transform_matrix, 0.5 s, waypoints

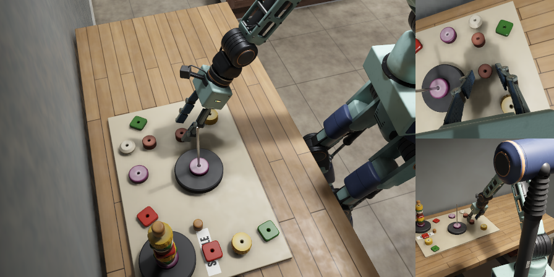R 656 52 61, 49 9 -87, 18 -98 0, 56. Base. Camera 660 651 844, -6 -57 -82, -99 11 0
matrix: 0.853 0.180 0.490 0.656 0.157 -0.984 0.089 0.052 0.498 0.001 -0.867 0.061; gripper: 0.056
base: 0.000 0.000 0.000

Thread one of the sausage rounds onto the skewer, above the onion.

matrix: 0.853 0.179 0.490 0.665 0.156 -0.984 0.088 0.054 0.498 0.001 -0.867 0.039
